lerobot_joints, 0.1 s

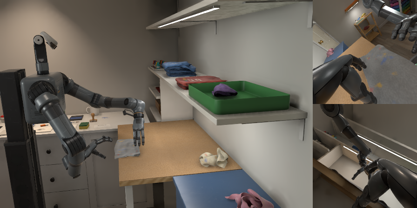R joints 33 33 -112 92 -82 -100 129, 355 0 845, 90 26 -35, 34 9 94, 96, tips 17 -11 122, 29 104 124, 6 105 124, -18 105 121. L joints 45 34 -49 93 80 -69 -44, 541 3 872, 0 1 -100, 8 100 1, 85, tips 17 5 123, 28 -94 125, 6 -99 125, -17 -98 121. Torso joints 683. Base. Camera 426 -1634 1463, 14 97 -22, 99 -15 -4
{"right_j1.pos": 32.6, "right_j2.pos": 33.2, "right_j3.pos": -112.2, "right_j4.pos": 91.7, "right_j5.pos": -81.6, "right_j6.pos": -100.0, "right_j7.pos": 129.4, "right_grip.pos": 100, "right_thumb_x.pos": 16.6, "right_thumb_y.pos": -11.1, "right_thumb_z.pos": 122.5, "right_index_x.pos": 28.9, "right_index_y.pos": 104.4, "right_index_z.pos": 123.7, "right_middle_x.pos": 5.6, "right_middle_y.pos": 105.0, "right_middle_z.pos": 124.2, "right_ring_x.pos": -17.8, "right_ring_y.pos": 104.7, "right_ring_z.pos": 121.3, "left_j1.pos": 44.8, "left_j2.pos": 33.6, "left_j3.pos": -48.7, "left_j4.pos": 92.6, "left_j5.pos": 80.3, "left_j6.pos": -69.1, "left_j7.pos": -43.7, "left_grip.pos": 89, "left_thumb_x.pos": 16.8, "left_thumb_y.pos": 5.4, "left_thumb_z.pos": 123.3, "left_index_x.pos": 27.9, "left_index_y.pos": -93.7, "left_index_z.pos": 125.0, "left_middle_x.pos": 5.6, "left_middle_y.pos": -99.0, "left_middle_z.pos": 124.8, "left_ring_x.pos": -17.2, "left_ring_y.pos": -98.3, "left_ring_z.pos": 121.3, "t1.pos": 682.8, "forward.pos": 0.0, "left.pos": 0.0, "turn_left.pos": 0.0}

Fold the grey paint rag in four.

{"right_j1.pos": 32.6, "right_j2.pos": 33.3, "right_j3.pos": -112.2, "right_j4.pos": 91.7, "right_j5.pos": -81.6, "right_j6.pos": -100.0, "right_j7.pos": 129.4, "right_grip.pos": 100, "right_thumb_x.pos": 16.7, "right_thumb_y.pos": -11.0, "right_thumb_z.pos": 123.1, "right_index_x.pos": 28.7, "right_index_y.pos": 104.5, "right_index_z.pos": 123.7, "right_middle_x.pos": 5.6, "right_middle_y.pos": 104.9, "right_middle_z.pos": 124.2, "right_ring_x.pos": -18.1, "right_ring_y.pos": 104.8, "right_ring_z.pos": 121.2, "left_j1.pos": 44.8, "left_j2.pos": 33.3, "left_j3.pos": -48.8, "left_j4.pos": 92.0, "left_j5.pos": 80.3, "left_j6.pos": -68.8, "left_j7.pos": -44.2, "left_grip.pos": 67, "left_thumb_x.pos": 16.8, "left_thumb_y.pos": -7.6, "left_thumb_z.pos": 124.3, "left_index_x.pos": 26.9, "left_index_y.pos": -82.7, "left_index_z.pos": 125.0, "left_middle_x.pos": 5.6, "left_middle_y.pos": -87.0, "left_middle_z.pos": 124.8, "left_ring_x.pos": -16.2, "left_ring_y.pos": -87.3, "left_ring_z.pos": 121.3, "t1.pos": 682.8, "forward.pos": -0.1, "left.pos": 0.0, "turn_left.pos": 0.0}
